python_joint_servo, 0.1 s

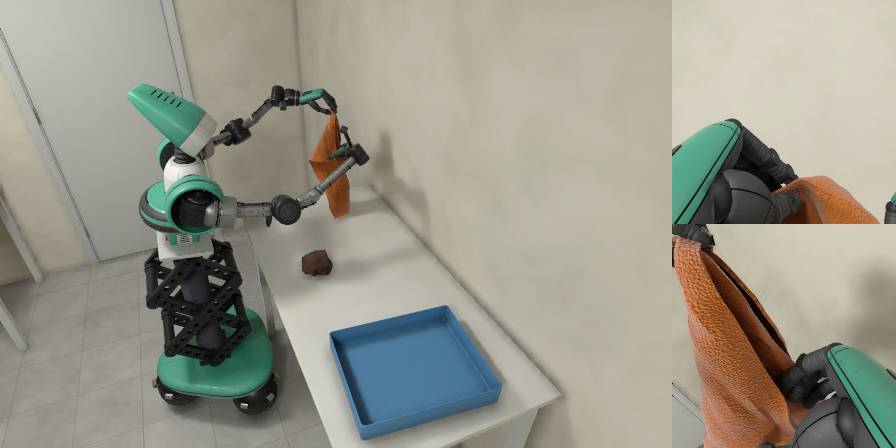R joints 79 5 -18 49 83 -88 11, 611 16 332, -52 69 -50, 80 61 1, 46, tips 15 16 125, 21 77 125, 4 78 125, -13 78 122, -27 80 109. L joints 91 36 -48 101 42 -60 37, 631 70 487, 66 -26 -70, -65 26 -71, 1, tips 15 -39 125, 22 -56 127, 2 -54 128, -13 -48 122, -28 -49 109. Torso joints 239. Base. Camera 49 -1519 1123, 28 77 -57, 93 -36 -3
right.servo_j([1.375, 0.084, -0.310, 0.850, 1.453, -1.538, 0.194])
right.gripper.move(0.046)
right.move_thumb(0.015, 0.016, 0.125)
right.move_index(0.021, 0.077, 0.125)
right.move_middle(0.004, 0.078, 0.125)
right.move_ring(-0.013, 0.078, 0.122)
right.move_little(-0.027, 0.080, 0.109)
left.servo_j([1.581, 0.637, -0.835, 1.762, 0.741, -1.047, 0.642])
left.gripper.move(0.001)
left.move_thumb(0.015, -0.039, 0.125)
left.move_index(0.022, -0.056, 0.127)
left.move_middle(0.002, -0.054, 0.128)
left.move_ring(-0.013, -0.048, 0.122)
left.move_little(-0.028, -0.049, 0.109)
torso.move(0.239)
base.move(0.000, 0.000, 0.000)

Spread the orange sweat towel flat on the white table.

right.servo_j([1.364, 0.084, -0.310, 0.866, 1.453, -1.537, 0.201])
right.move_thumb(0.015, 0.017, 0.124)
right.move_ring(-0.013, 0.079, 0.121)
left.servo_j([1.581, 0.637, -0.835, 1.763, 0.739, -1.046, 0.643])
left.gripper.move(0.000)
left.move_thumb(0.022, -0.084, 0.097)
left.move_index(0.019, -0.025, 0.112)
left.move_middle(0.006, -0.034, 0.117)
left.move_ring(-0.013, -0.047, 0.122)
left.move_little(-0.028, -0.050, 0.109)
